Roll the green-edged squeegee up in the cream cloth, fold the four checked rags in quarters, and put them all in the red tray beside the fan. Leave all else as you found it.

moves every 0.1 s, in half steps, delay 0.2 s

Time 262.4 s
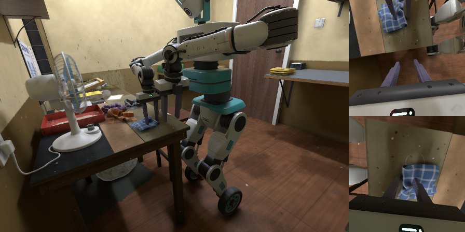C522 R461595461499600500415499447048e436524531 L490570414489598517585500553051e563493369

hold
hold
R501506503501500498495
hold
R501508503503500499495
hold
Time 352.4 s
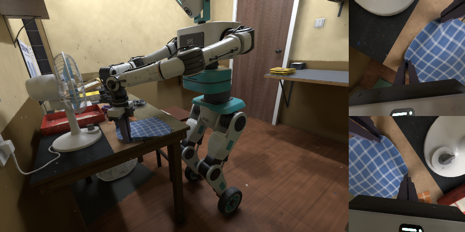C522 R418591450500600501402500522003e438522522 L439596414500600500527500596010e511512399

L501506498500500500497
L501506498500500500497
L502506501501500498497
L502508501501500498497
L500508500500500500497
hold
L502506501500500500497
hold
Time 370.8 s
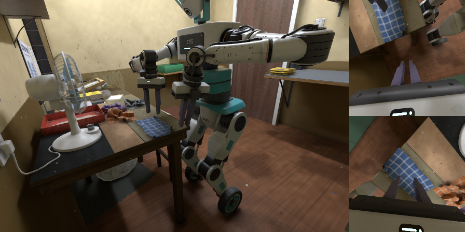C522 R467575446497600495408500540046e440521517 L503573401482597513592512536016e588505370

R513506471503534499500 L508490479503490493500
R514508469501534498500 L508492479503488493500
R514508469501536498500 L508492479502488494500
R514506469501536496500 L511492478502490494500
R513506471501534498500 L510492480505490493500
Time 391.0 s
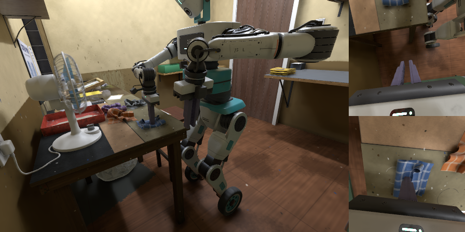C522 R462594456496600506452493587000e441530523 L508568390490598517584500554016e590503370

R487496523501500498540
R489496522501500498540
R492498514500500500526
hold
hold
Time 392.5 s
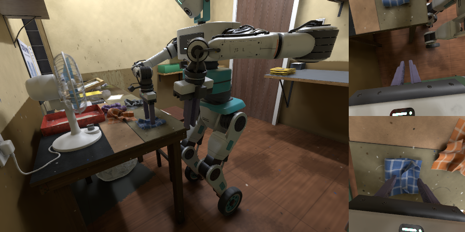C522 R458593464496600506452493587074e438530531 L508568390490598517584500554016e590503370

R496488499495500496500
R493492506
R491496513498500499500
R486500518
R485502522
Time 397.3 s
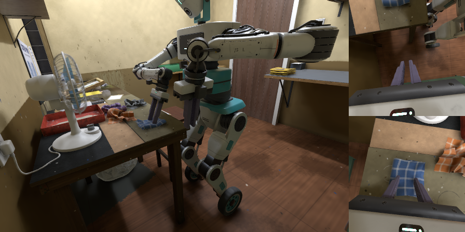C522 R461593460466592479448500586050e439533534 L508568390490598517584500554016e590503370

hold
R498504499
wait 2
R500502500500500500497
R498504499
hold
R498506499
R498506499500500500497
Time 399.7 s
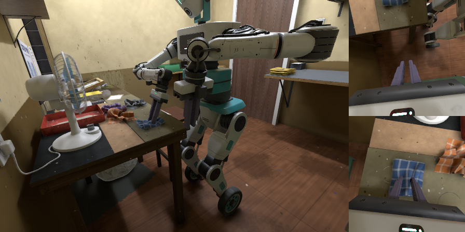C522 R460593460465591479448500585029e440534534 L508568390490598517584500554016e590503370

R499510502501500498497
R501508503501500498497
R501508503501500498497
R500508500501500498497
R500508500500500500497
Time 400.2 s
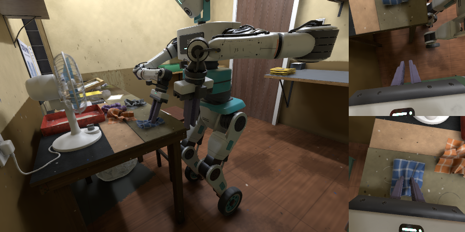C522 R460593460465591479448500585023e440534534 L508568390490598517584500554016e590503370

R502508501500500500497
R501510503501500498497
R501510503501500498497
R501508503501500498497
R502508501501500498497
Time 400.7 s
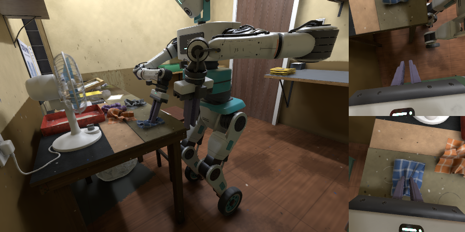C522 R460594460465591479448500585017e440534535 L508568390490598517584500554016e590503370

R500510500501500498497
hold
R501508503500500500497
hold
R499510502503500499497
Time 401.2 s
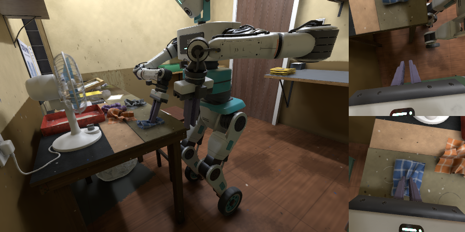C522 R460594459465591478448500586013e440534535 L508568390490598516584500554016e590503370

hold
hold
R501508503
hold
R499510502
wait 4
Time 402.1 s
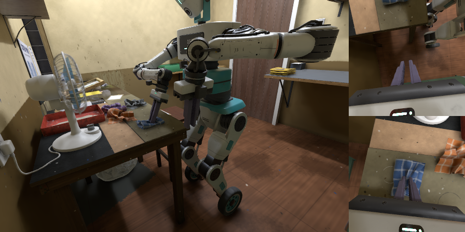C522 R460594460465591479448500585012e440534534 L508568390490598517584500554016e590503370

R501510503501500498540
R501508503501500498540
R501508503500500500540
R501508503500500500540
R501508503503500499540
R499508502503500499527
hold
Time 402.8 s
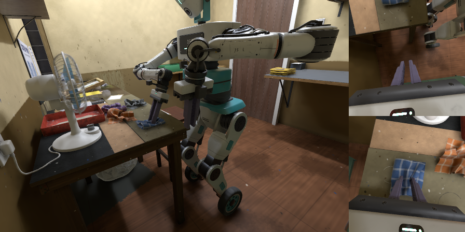C522 R461593459465591478448500585039e440534535 L508568390490598517584500554016e590503370

hold
hold
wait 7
R502508507501500496500
R507508516505500491500
R515510527510500485500
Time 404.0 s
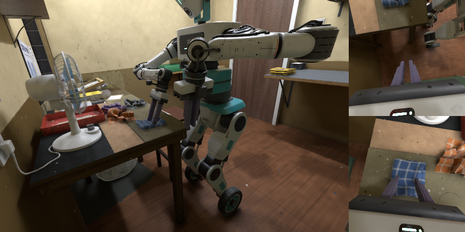C522 R461593459465591479448500585055e440534534 L508568390490598517584500554016e590503370

R520512538513500477500
R524512544516500474500
R526512544516500474500
R524512544514502475500
R517510545513502477500
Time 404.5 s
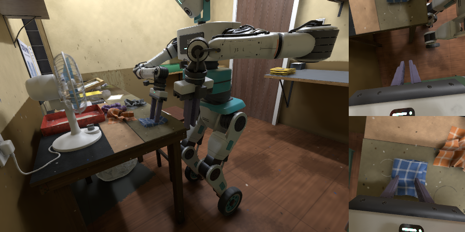C522 R464594466479597487448500585055e439533539 L508568390490598517584500554016e590503370

R508508546512500481500
R493508545509500488500
R486508546505500491500
R485506545505500491500
R484506541505500493500
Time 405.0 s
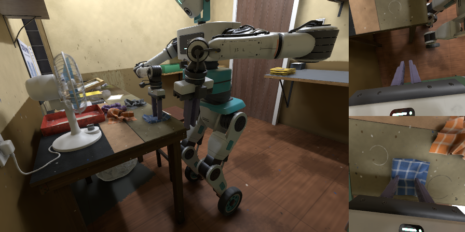C522 R467594477495600497448500586055e438533547 L508568390490598517584500554016e590503370

R488506530502500494500
R495506519501500496500
R498506510
hold
hold
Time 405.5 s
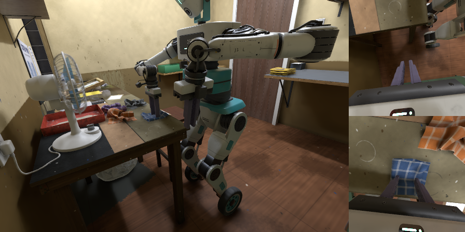C522 R463594486500600499448500586056e437531557 L508568390490598517584500554016e590503370

R500506504
R497506514
R490506526
R485504539
R482504547501498498500
R481504550
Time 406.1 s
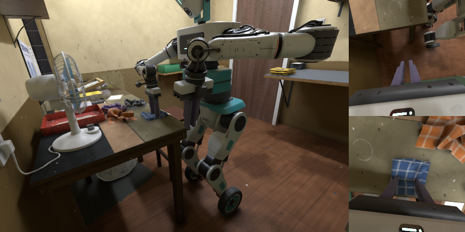C522 R462594489500600500448500586056e437530560 L508568390490598517584500554016e590503370

R480504552502498501500
R480504552
R482504551
R488504547
R498504544500498500500
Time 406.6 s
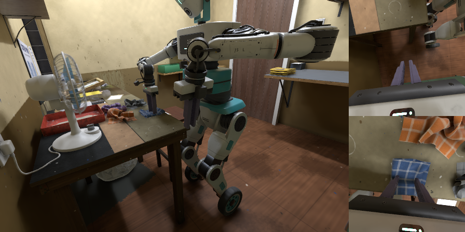C522 R457594502500600500447500585056e440525574 L508568390490598517584500554016e590503370

R508504542
R515504540501498498500
R517504539501498498500
R518506537
R516506530501498498500
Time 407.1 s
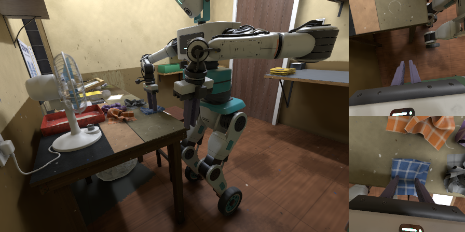C522 R457594513500600500446500584056e444520586 L508568390490598517584500554016e590503370

R513504522
hold
R502506505
hold
hold
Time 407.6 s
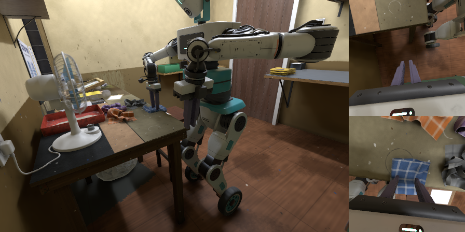C522 R460594519500600500445500584056e447518592 L508568390490598517584500554016e590503370

hold
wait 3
R501492503
R498478499500498500500
R490468494500492500500
R483466489500484500500
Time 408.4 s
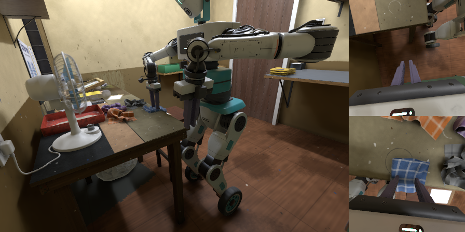C522 R460593519500600500445500583056e447517593 L508568390490598517584500554016e590503370

R472470483499476502500
R465478480499468504500
R461482479499464504500
R461484479498466506500
R465484480498466506500
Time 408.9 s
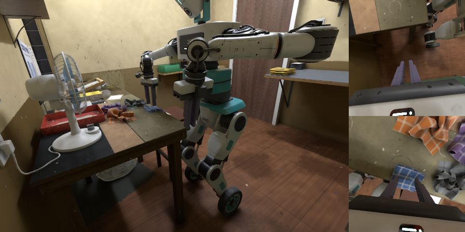C522 R453585515498600499428499570056e445515591 L508568390490598517584500554016e590503370

R467484481497466507500
R468486483494468510500
R470486484493468512500
R473486485492468514500
R473488485491468513500
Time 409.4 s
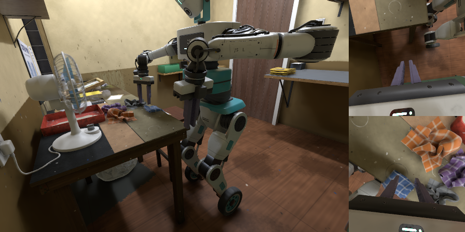C522 R444581510492600494410495544056e443514589 L508568390490598517584500554016e590503370

R473488485491468513500
R473488487492470514500
R473488485493470512500
R473488485491468512500
R473486485491468513500
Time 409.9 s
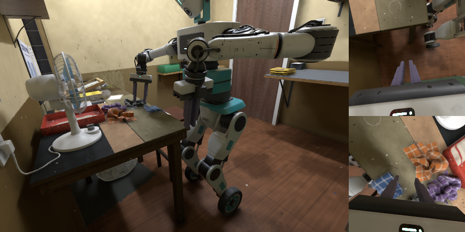C522 R436578506483597483402485515056e445511592 L508568390490598517584500554016e590503370

R475486486492470514500
R479488488492470514500
R480490490492470516500
R488496498494474521500
R494500504494476526500
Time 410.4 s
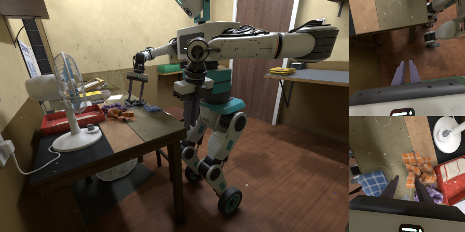C522 R430574503478593470405473488056e448508597 L508568390490598517584500554016e590503370

R500500506494476526500
R502500507496478526500
R500500506496478526500
R500500506494478526500
R500500506494478526500
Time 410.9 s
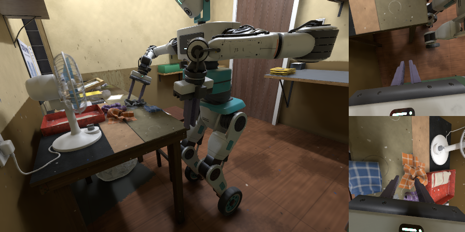C522 R428574504464584459419450468056e455505604 L508568390490598517584500554016e590503370

R498502506495478524500
R499502504499486515500
hold
hold
R498500499
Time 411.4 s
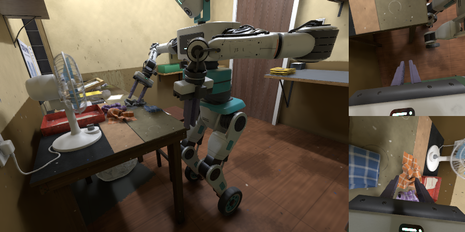C522 R428574505457575450436435458056e461501610 L508568390490598517584500554016e590503370

hold
hold
R499502504498494506500
R495504507496488511500
R492508510494482517500
R489510511492478521500
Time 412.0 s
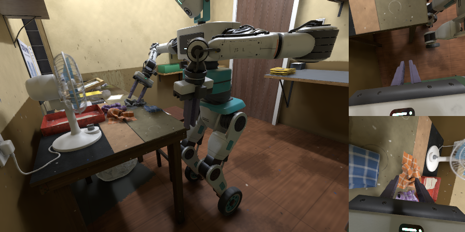C522 R428574505457574449438434457056e462500611 L508568390490598517584500554016e590503370

R491508513491474522500
R494508515491476522500
R504508519491484518500
R514506520490490515500e526500516
R522504521490494515500
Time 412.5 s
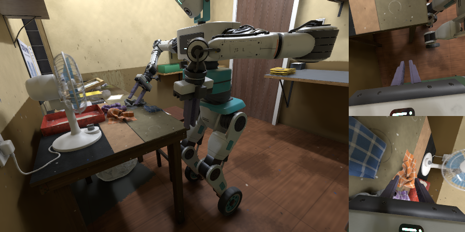C522 R426576508456562435461421452056e468495615 L508568390490598517584500554016e590503370

R529502524489500513500
R538502530486504509500
R540500530483506511500
R548500538482506514500e499498497
R560500545479508515500e478502489
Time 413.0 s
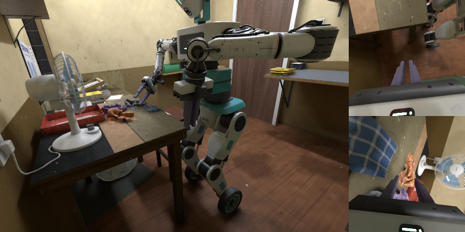C522 R432578515451549428473413460056e475494618 L508568390490598517584500554016e590503370

R569500544480508512500e465514480
R573502539486510508500e460532480
R573508539493512506500e465550480
R571508538495512507500e469558480
R572508536495512507500e485570483
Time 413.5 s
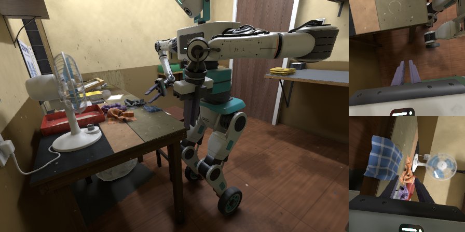C522 R449578527440531426480405477056e469496616 L508568390490598517584500554016e590503370

R570510536496512505500e498580484
R568520529497516503500e508596484
R551528511497516501500e516596480
R534534494500516500500e523588479
R528540487503516499500e531578482
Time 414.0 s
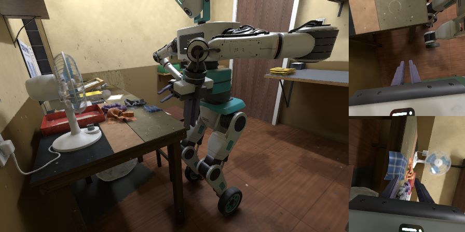C522 R468581536430525433482403483056e466516611 L508568390490598517584500554016e590503370

R527542485503518499500
R525540484501516496500
R520532486501512496500e535548486
R514522491501510498500e532530495
R508512497
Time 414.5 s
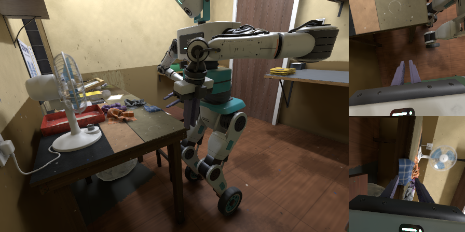C522 R477592533421526445479403486056e474538605 L508568390490598517584500554016e590503370

R503504499
hold
hold
R491504495499500504520
R482508491495500509500
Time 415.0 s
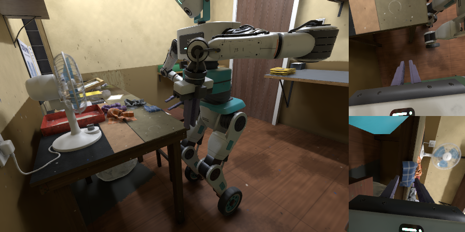C522 R479595532419527448477404486056e478542604 L508568390490598517584500554016e590503370

R473512485491500513500e505514493
R468514483492500514500e510512495
R469510481495500509500
R467504479
R466502478
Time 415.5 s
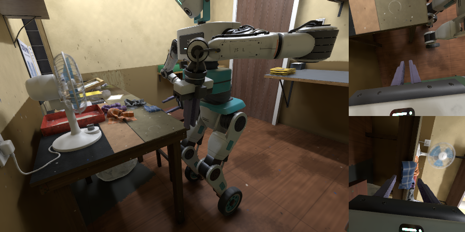C522 R473597529417516447487401492076e480545603 L508568390490598517584500554016e590503370

R469500481
R474496484
R483494489
R493490497
R501486503
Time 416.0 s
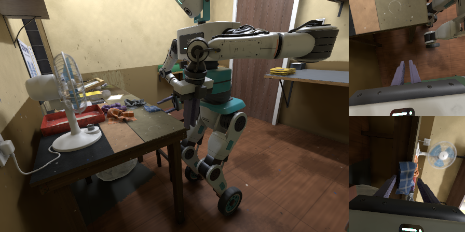C522 R465597523417515447487401493076e477544602 L508568390490598517584500554016e590503370

R507484505
R509486505
R510486506
R510488506
R507490505
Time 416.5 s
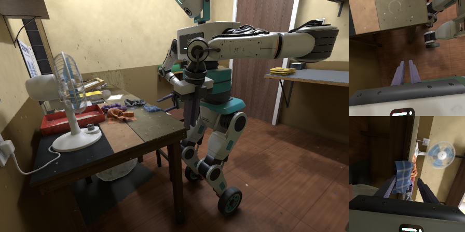C522 R465594524417515447487401492076e476542603 L508568390490598517584500554016e590503370

R506492502
hold
hold
hold
hold
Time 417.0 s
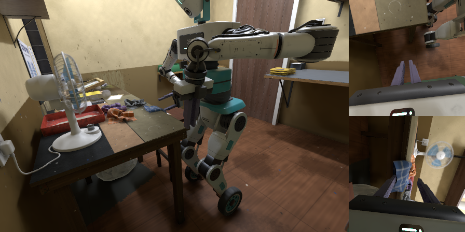C522 R467592525417515447487401492076e476541604 L508568390490598517584500554016e590503370

hold
R500500500500500500460
R499500502500500500460
R499500502500500500460
R502500501500500500460
hold
R500500500
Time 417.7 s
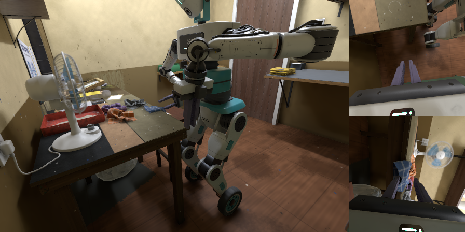C522 R467592525417515447487401492039e476541604 L508568390490598517584500554016e590503370

hold
hold
hold
R502498501
hold
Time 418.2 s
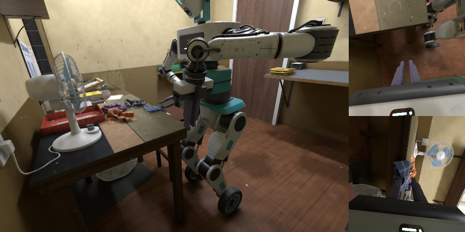C522 R467592525417515447487401493032e476541604 L508568390490598517584500554016e590503370

hold
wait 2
R502506501500500500540
R504512501500500500540
R505518504500500500540
R505522504500500500540
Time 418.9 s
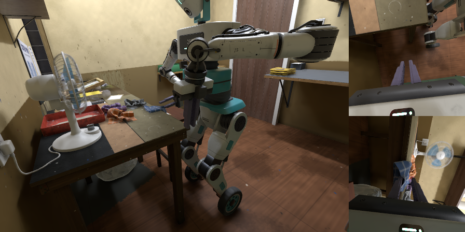C522 R468592525417515447487401492032e477542604 L508568390490598517584500554016e590503370

R502522501500500500520
R497518497
R488512493
R483506489
R481502488
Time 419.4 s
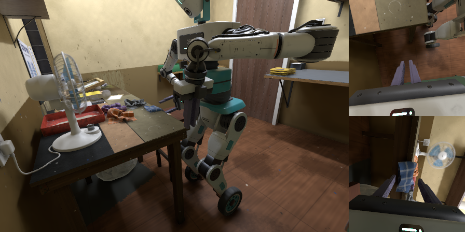C522 R468597526417515447487401493080e478544602 L508568390490598517584500554016e590503370

R479500488
R480500486
R480500486
R485496490
R491492495
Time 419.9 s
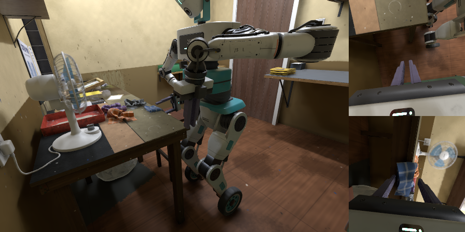C522 R462598522417515447487401493080e476544602 L508568390490598517584500554016e590503370

R498490499
R503488503
R507488505
R509488505e496498500
R509490505
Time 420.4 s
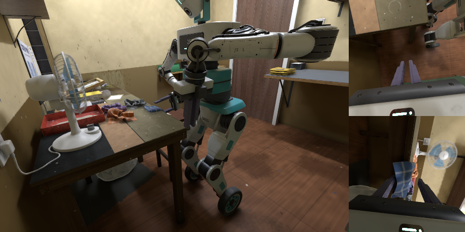C522 R461595521417515447487401492080e475543602 L508568390490598517584500554016e590503370

R509490505
R509490505
R509490505
R509490505
R507488505
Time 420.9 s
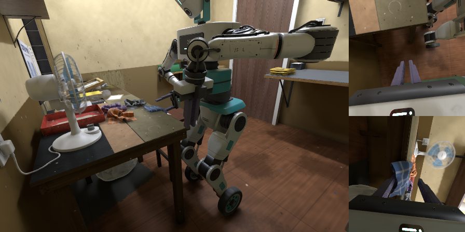C522 R463592523417515447487401492080e475542603 L508568390490598517584500554016e590503370

R506490502
R504494501
hold
hold
hold
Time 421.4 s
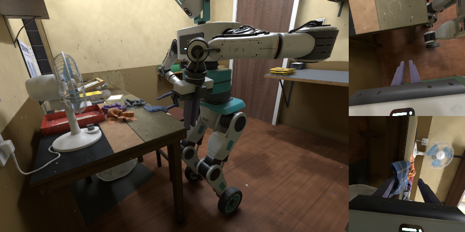C522 R465590524417515447487401492080e475541604 L508568390490598517584500554016e590503370

R500500500500500500460
R502502501500500500460
R504502501500500500460
R503502503
hold
R502502501
R502502501
R502502501500500500461
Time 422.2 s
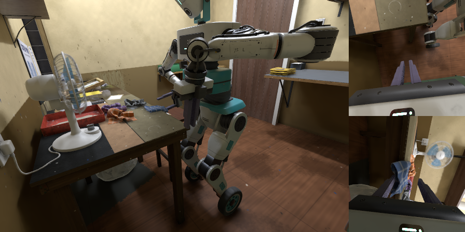C522 R465591524417515447487401492080e475541604 L508568390490598517584500554016e590503370

hold
hold
hold
hold
hold
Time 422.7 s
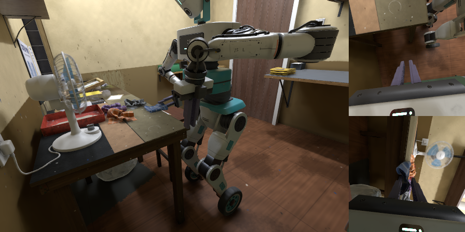C522 R466591524417515447487401492030e475541604 L508568390490598517584500554016e590503370

R498502499500500500495
R498504499
R498506499
hold
R499504497500500500495
R499506497
R500504500500500500495
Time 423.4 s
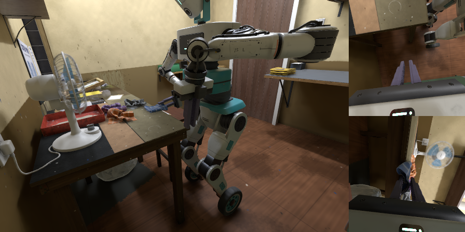C522 R465592524417515447487401492025e476542603 L508568390490598517584500554016e590503370

hold
R499500502500500500495
hold
R500500500502500501497
hold
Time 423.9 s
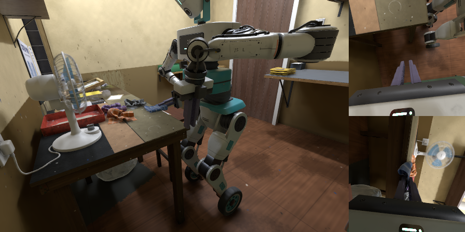C522 R465593524417515447487401493012e476542603 L508568390490598517584500554016e590503370

R500500500500500500497
hold
hold
hold
hold
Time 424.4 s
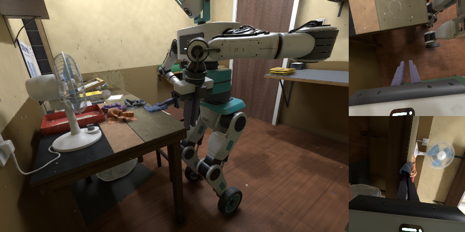C522 R465593524417515447487401492005e476542603 L508568390490598517584500554016e590503370

R498492499
R496480500500498500500
R494470500500494500500
R491464501500492500500
R485460501498492499500
R479456498497490501500
